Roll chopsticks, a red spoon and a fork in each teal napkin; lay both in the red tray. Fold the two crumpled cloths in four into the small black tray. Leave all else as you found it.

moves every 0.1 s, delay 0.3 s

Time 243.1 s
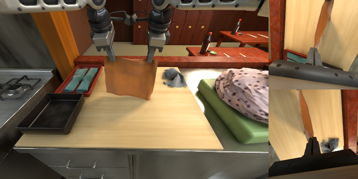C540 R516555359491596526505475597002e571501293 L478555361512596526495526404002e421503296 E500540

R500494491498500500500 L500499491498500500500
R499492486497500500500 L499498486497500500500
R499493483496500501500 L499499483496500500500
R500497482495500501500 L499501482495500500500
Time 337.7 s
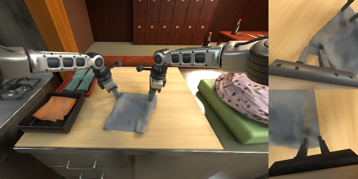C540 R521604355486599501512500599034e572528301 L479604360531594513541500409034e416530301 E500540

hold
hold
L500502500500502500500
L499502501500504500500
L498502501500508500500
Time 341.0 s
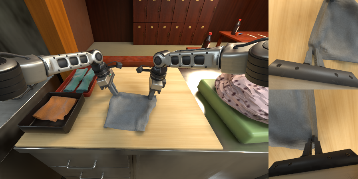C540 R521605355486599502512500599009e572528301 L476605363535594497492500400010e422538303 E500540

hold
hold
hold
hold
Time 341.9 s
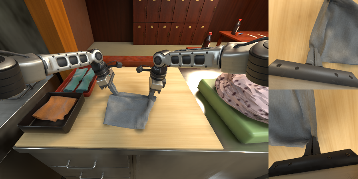C540 R521604355487599503511499599002e572527300 L476603362534594498492501400002e422536303 E500540

R499478501503499500500 L500479497503499501500
R500475501504499499500 L499476497504499501500
R500472501505499499500e504481494 L499472496504499501500
R499470501505499500500e503480494 L499470497504499502500e492479493
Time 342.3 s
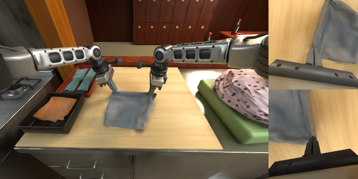C540 R521595355487599508510494599002e575523299 L476595361532595505493507400002e417531301 E500540

R499470502504499500500 L499470498504499502500e495478494
R500470502504499500500 L499469499504499501500
R500471502503499500500 L499471499504500501500
R499471503503498500500 L499471500504500501500
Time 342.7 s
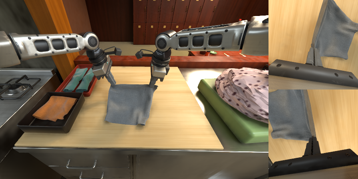C540 R520583356487598514508487599002e576514297 L475582360530595511495513401002e413521299 E500540

R498471504503498500500 L499471500503500501500
R499472503504498499500 L499472500503500501500
R499474503503499499500e498486495 L499474500503500500500e499485495
R499475503503500500500e498486495 L499474501503500500500
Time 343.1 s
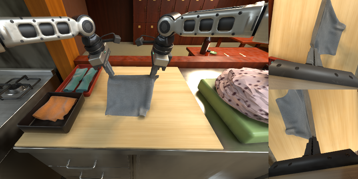C540 R520570357487597518506482598002e577509295 L475570360529594516495518402002e412515297 E500540

R499475503503500500500e499488495 L499475502503500501500
R500477502503500500500e499491496 L500477502503499501500
R500478502503500500500e499492496 L500479502503499501500
R499483502e498494497 L500483502
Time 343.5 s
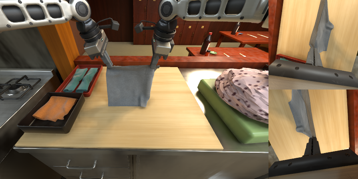C540 R520558358487596523505477597002e576504293 L475558360528594521495523403002e411510295 E500540

R499488502501500500500 L500488502
R500495501 L500494501501500500500
hold
hold
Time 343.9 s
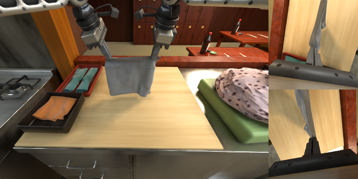C540 R520551359487596526505475597002e575501292 L475551361527593523495525403002e413506294 E500540

hold
hold
hold
hold
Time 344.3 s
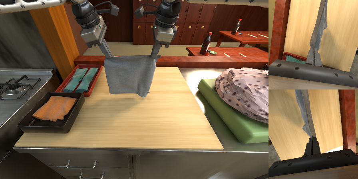C540 R520551359487596526505475597002e575500291 L475550361527593524495526404002e412506294 E500540

hold
hold
hold
hold
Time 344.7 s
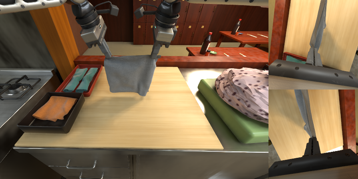C540 R520551359487596526505475597002e575500291 L474551361527593524495526404002e412506294 E500540

hold
hold
hold
hold
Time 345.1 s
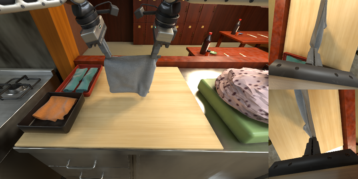C540 R520551359487596526505475597002e575500291 L474551361527593524495526404002e412506294 E500540

hold
hold
hold
hold
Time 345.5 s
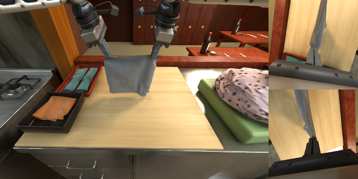C540 R520551359487596526505475597002e575500291 L474551361527593524495526404002e412506294 E500540

hold
hold
hold
hold
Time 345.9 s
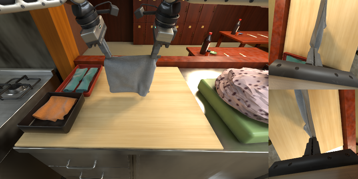C540 R520551359487596526505475597002e575500291 L474551361527593524495526404002e412506294 E500540

hold
hold
hold
hold
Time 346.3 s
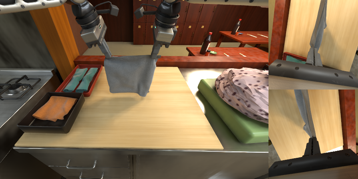C540 R520551359487596526505475597002e575500291 L474551361527593524495526404002e412506294 E500540

R500501496 L500501496499500500500
R500502492498500500500 L500503492498500500500
R500503487497500500500 L499504487497500500500
R499505483496500500500 L499504484496500500500
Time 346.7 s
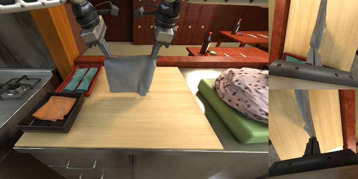C540 R520551358487596526505475597002e576500291 L474551360527593523495526403002e412506293 E500540

R499506482496500500500 L500506482495500500500
R500507481496500500500 L500508481496500500500
R500509480496500500500e507498496 L499510480496500501500
R499511480495500500500e507498496 L499511480496500501500
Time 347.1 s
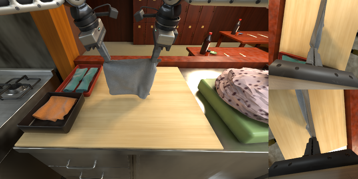C540 R519553351487597520505480598002e578500290 L474553353527595518495519402002e409507292 E500540

R499512480495500500500 L500511480496501500500
R500512481496500500500 L499512481496500500500
R500513482496500500500 L499513482495500500500
R499513482496500501500 L499513482495500500500e494501496
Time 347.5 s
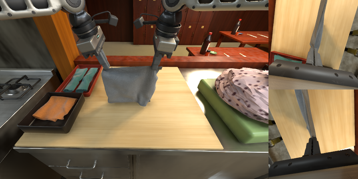C540 R519558342487598514505487599002e581500289 L474558344527596512495514401002e405508290 E500540

R499513482496500501500 L500513482496500500500
R500513482496500500500 L500513482496500500500
R500514483496500500500 L499514482496500500500
R500515484496500500500e503502499 L499515483496500500500
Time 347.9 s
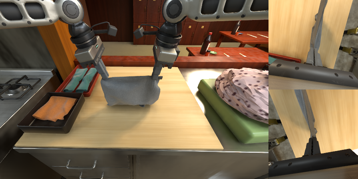C540 R518563335486599509505492600002e584502288 L473563338526596507495509400002e402509289 E500540

R499515483496500500500e502502500 L500515484496501500500
R499515483496499500500e503503500 L500515484496500500500
R500516484496500500500 L500516484496500500500
R500517485496500500500 L499518484496500500500
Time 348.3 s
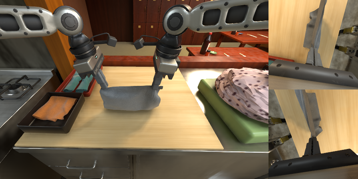C540 R518570327486599503505498600002e586503288 L473570329526597500495502400002e400511288 E500540

R500517485496500500500 L499517485496500500500
R500517485496500500500 L499517486497500500500
R499516486496500500500 L500516486497500501500
R499515486496500500500 L500515486496500501500e499502500
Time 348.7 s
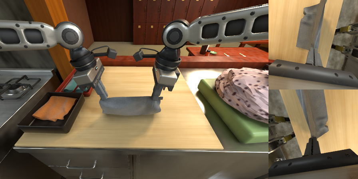C540 R518577320486599497505504600002e587506289 L472577323526596495495496400002e398514288 E500540

R500515486497500500500 L500515486496500500500
R500514485497500501500 L500514485496500500500
R500513485496500501500 L499514485496500500500
R500513486496500500500e499503502 L499513487497500500500
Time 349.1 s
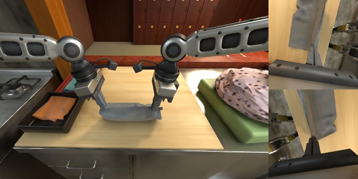C540 R517583315486599492505509600002e588509290 L472583317525596491495492400002e397516288 E500540

R499511490497500500500 L499510490497500500500
R499506493 L500506493
R500503497 L500503496
L500501499
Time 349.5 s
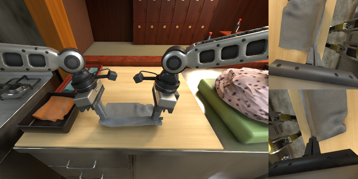C540 R517589309485598487505514599002e588511290 L472589312525596486495487401002e396519288 E500540

R500500500
hold
hold
hold
hold
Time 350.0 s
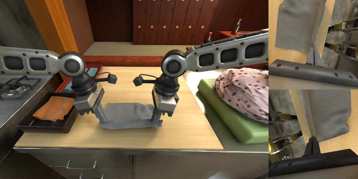C540 R517590308485598487505514599002e588511290 L472590311525596485495486401002e395519288 E500540

hold
R500498504501500500500 L500498504502500500500
R499496508503500500500 L499496508504500500500
R499495513506500499500 L499495513506500500500
R499495516507500499500 L499495517507500500500
R500498518508500500500 L500497518507500499500
R500501518508500500500 L501500518508500499500
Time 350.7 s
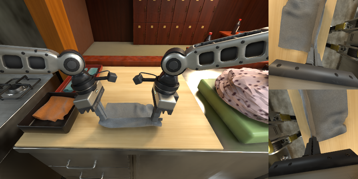C540 R517588312486599493505508600002e588510290 L472588315525596492495493400002e395518287 E500540

R501503519508500500500 L501503518508500500500e504496502
R501504519508500500500e496497501 L501505519508500500500
R501506518507500500500 L500506519507500500500
R500508517507500500500 L500508517506500500500
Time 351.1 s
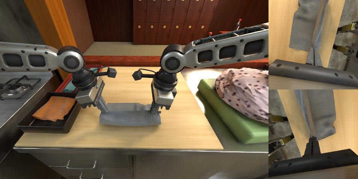C540 R517588320486599505505496600002e587509290 L472588323526596503495504400002e396517288 E500540

R500511516506500500500 L500511516506500500500
R500513515506500500500 L501513515506500500500
R501514513505500499500 L500514512506500500500
R501514510505500500500 L500513510505500500500
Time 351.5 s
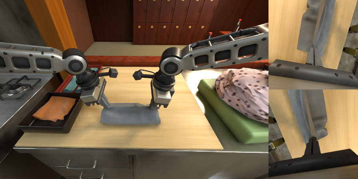C540 R517592328487598514505487599002e585510292 L472592330526596512495513401002e398519289 E500540

R500513509505500500500 L500513509505500499500
R500513508505500500500 L500513508505500500500
R500511506504500500500 L500511506504500500500
R500508503503500500500 L500508504503500500500
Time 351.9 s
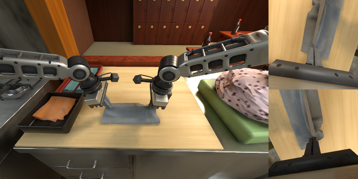C540 R518598332487597520505480598002e584513293 L473598334527595518495520402002e399522291 E500540

R500504502 L500505501
Re497497500
hold
hold
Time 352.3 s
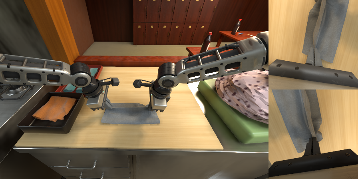C540 R518601333487596524505476597002e583515294 L473601336527594522495524403002e399524291 E500540

hold
hold
R500499501499500500540 L500499502499500500540
R500498502498500500540 L500498503498500500540
R501498503497500500540 L500498503497500500535
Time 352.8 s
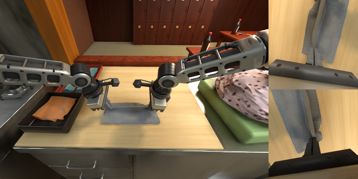C540 R518601333487596524505476597002e582513294 L473601336527594522495524403002e399523291 E500540

R501497503497500500516 L499497503497500500500
R501494502496500500500 L499494502496499500500
R502492501496501500500 L500491501496498501500
R503488500495501501500 L500488500495496502500
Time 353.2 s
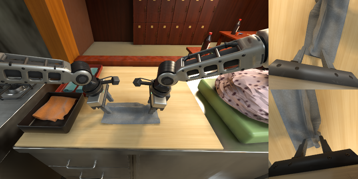C540 R518600334487597521505479598042e582514294 L473600337527594519495521402051e400523292 E500540

R504485499495502502500 L500486499495494502500e506489502
R504487499496502501500 L500487499495495502500
R502490499497501501500 L500490499497496501500
R501495500 L500495499
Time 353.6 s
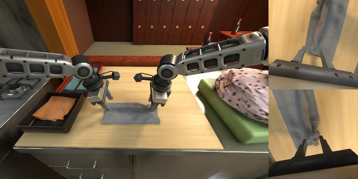C540 R519596335486598515506486599050e584513293 L472596337524596514499515401051e402521292 E500540

R501498500499501500500 L500498500499499500500
hold
hold
R496501498498499501500 L506501498498501500500
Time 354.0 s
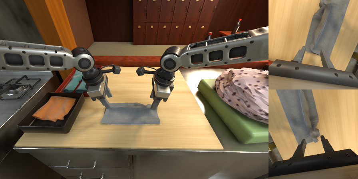C540 R520593334485598511508490599050e585513293 L473593337523597511504511401051e402519293 E500540

R493501496495499502500 L513502496495503500500
R490502494492498503500 L521502493492504500500
R488502493490498503500 L525503491490505500500
R487503491488498503500 L524504490488504500500
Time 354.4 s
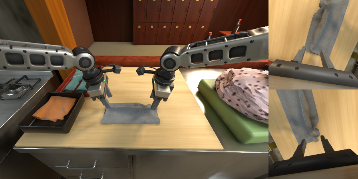C540 R518593333484598508508494599050e585514293 L475593336523597507502507400051e405520294 E500540

R489503491487499503500 L520505491487503500500
R494505492487499502500 L512506492488502500500
R498507493488500501500e492509505 L505507493488501500500e513508506
R499508494491500500500 L500508495490501500500
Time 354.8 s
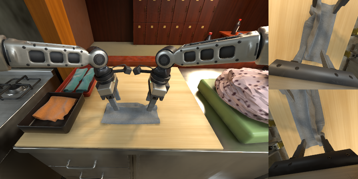C540 R514594330480598493506508599050e582519296 L484594332522597491497492400051e414523300 E500540

R500509496493500500500 L499509497493500500500
R500510498 L500510498
R500510499 L500509500499500500500
R500509500 L500508501
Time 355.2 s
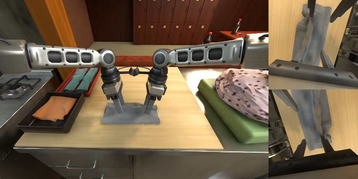C540 R513597328478595476505525597050e579523298 L486598330521594475495475403051e419527302 E500540

R500509500 L500507500
R501507500 L500506500
R500504500 L500504500
R500502500 L500502500
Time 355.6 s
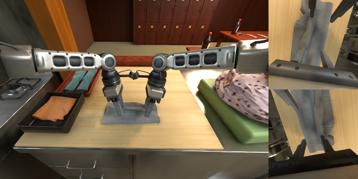C540 R513601327478594476505526596050e578526298 L486601330521594474495474404051e419529302 E500540

hold
hold
hold
R501501502 L499501502
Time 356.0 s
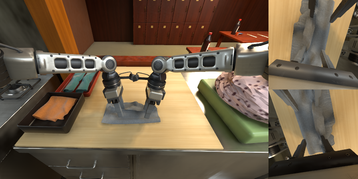C540 R513602327478594476505526597050e578526299 L486602330521594474495474403051e419530302 E500540

R501501504 L499501504
R501501506 L500501506
R501501508 L500500507
R500501509 L500500508
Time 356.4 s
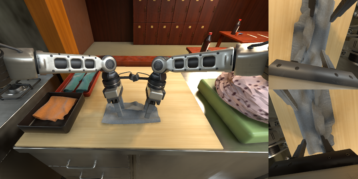C540 R513602328478594476505526597050e578526299 L486602330521594474495474403051e419530302 E500540

R500501509 L500501508
R501501507 L500501507
R501501505 L500501505
hold
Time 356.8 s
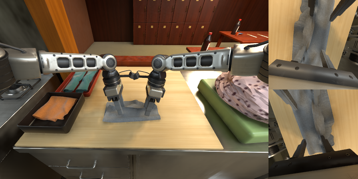C540 R513602332478594476505526596050e576528299 L486602334521594474495474404050e421531303 E500540

hold
hold
R500501500501500500500 L500501501501500500500
R500502500503500500500 L500502501503500500500
R501503500506500499500 L500503500506500500500
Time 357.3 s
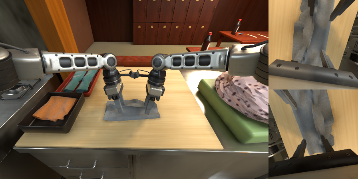C540 R513602333478594476505526596050e576528300 L486602335521594474495474403050e422531303 E500540

R501503500508500499500e505491497 L500503500508500500500e493491498
R500504500509500500500 L500504500509500500500
R500504500509500500500 L500504500510500500500
R500504500509500500500 L500504500509500500500
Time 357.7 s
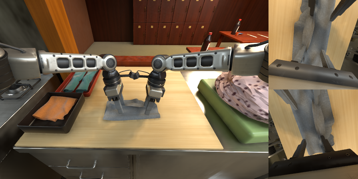C540 R514603333479596484505518598050e578526299 L486603335522596481495482402051e420529302 E500540

R500504500508500500500 L500504500508500500500
R500504500506500500500 L500503499506500500500
R500503500504500500500 L500503499504500499500
R500502500502500500500 L500502500502500499497
